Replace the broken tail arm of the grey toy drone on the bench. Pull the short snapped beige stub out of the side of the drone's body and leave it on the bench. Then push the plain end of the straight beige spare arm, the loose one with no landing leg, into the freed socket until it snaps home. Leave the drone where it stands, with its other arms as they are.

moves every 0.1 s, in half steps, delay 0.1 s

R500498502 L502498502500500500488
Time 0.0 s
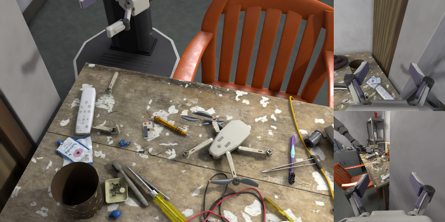C554 R349615487567507427427495432096e288568589 L452630413422507438438485577096e520564488

L512506498508500500500
L528520493520500502475
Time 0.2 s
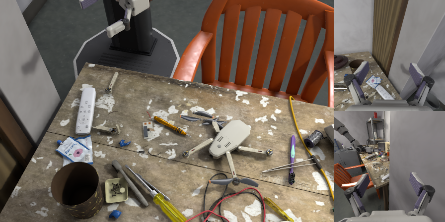C554 R349615487567507427427495432096e288568589 L452630413422508438438485577093e520564488

L550538487534498499500
L568554481546496495487
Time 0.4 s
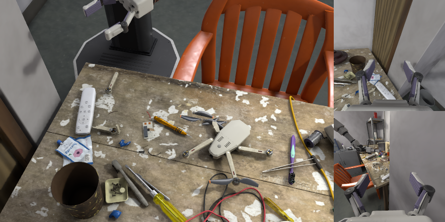C554 R349615487568507427427495432096e289568589 L455633412422513439438477575071e523565488

L580562476552488487500
L584568474554482481485
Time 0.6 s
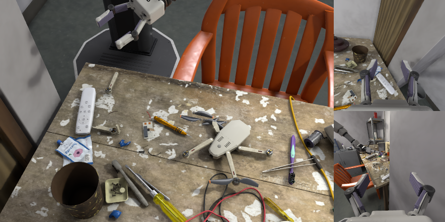C554 R349615487568507427427495432096e288568589 L463639410423525441436466569059e529568489

L586568474549474473500
L586570474545466467485
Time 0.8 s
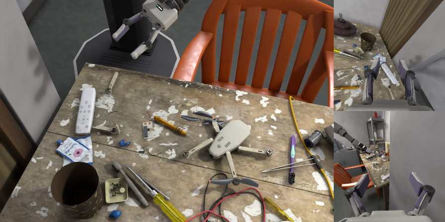C554 R349615487567507427427495432096e288568589 L472647407430541442429459557046e533570490

L578560476535464465500
L562548481523468470500
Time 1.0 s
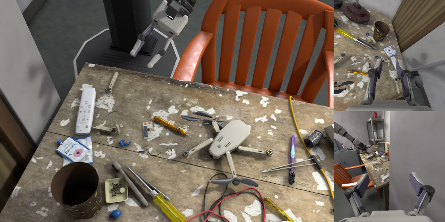C554 R349615487567507427427495432096e288568589 L481654404442557442418460542034e534571491

L552542485515472474500
L550542489513472474488
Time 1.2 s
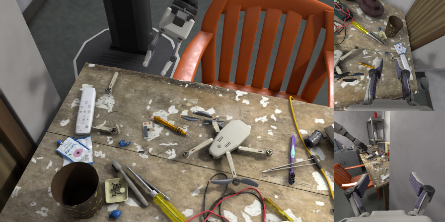C554 R349615487567507427427495432096e289568589 L487659402455567441411466530034e533570490

L562550483509464470500
L574562479505456464500
